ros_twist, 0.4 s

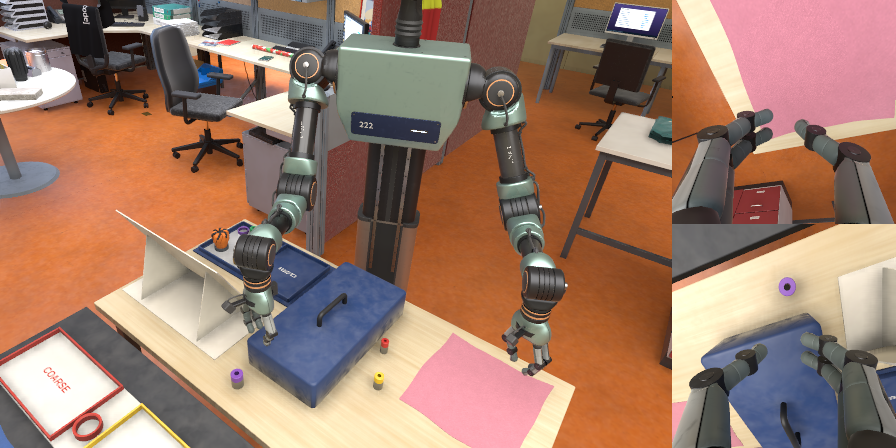R 555 -224 148, 0 0 -100, -65 -76 0, 37, tips 0 -27 146, 12 26 147, -12 27 147. L 461 382 118, 1 7 -100, -69 -72 -6, 23, tips 0 20 146, 12 -20 146, -12 -20 146. Base. Camera 1279 79 966, -82 -16 -55, -21 98 4

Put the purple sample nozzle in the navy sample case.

right_twist: {linear: {x: 0.000, y: 0.003, z: 0.000}, angular: {x: 0.00, y: 0.00, z: 0.00}}
right_gripper: {position: 0.037}
right_thumb: {thumb_x: 0.000, thumb_y: 0.000, thumb_z: 0.000}
right_index: {index_x: 0.000, index_y: 0.000, index_z: 0.000}
right_middle: {middle_x: 0.000, middle_y: 0.000, middle_z: 0.000}
left_twist: {linear: {x: 0.000, y: 0.001, z: 0.000}, angular: {x: 0.00, y: 0.00, z: 0.00}}
left_gripper: {position: 0.024}
left_thumb: {thumb_x: 0.000, thumb_y: 0.000, thumb_z: 0.000}
left_index: {index_x: 0.000, index_y: 0.000, index_z: 0.000}
left_middle: {middle_x: 0.000, middle_y: 0.000, middle_z: 0.000}
cmd_vel: {linear: {x: 0.139, y: 0.073}, angular: {z: -0.139}}
